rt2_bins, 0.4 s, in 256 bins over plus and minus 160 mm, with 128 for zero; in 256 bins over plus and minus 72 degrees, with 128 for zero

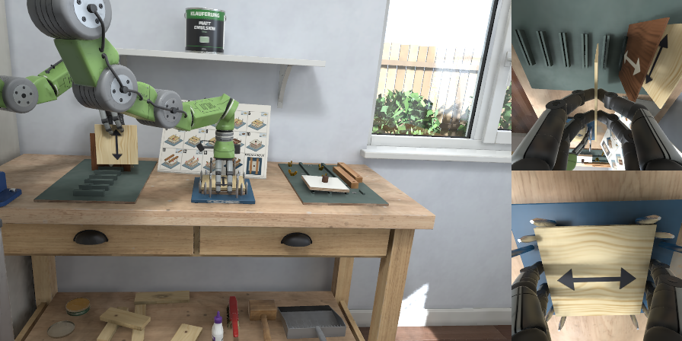R 617 -316 912, 1 -1 -100, 92 39 0, 126, tips 18 -80 143, 18 80 144, -18 80 144, -18 -80 143. L 573 69 1060, 9 -24 -97, 91 42 -2, 0, tips 18 5 145, 18 -7 146, -18 -6 146, -18 5 146. Base. Camera -593 -786 1323, 92 27 -27, 30 -95 6

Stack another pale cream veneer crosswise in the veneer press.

0 127 128 171 133 129 125 0 128 122 124 128 135 123 128 135 123 128 121 123 133 43 144 125 145 157 255 128 128 128 128 128 128 128 128 128 128 128 128 128 128 128
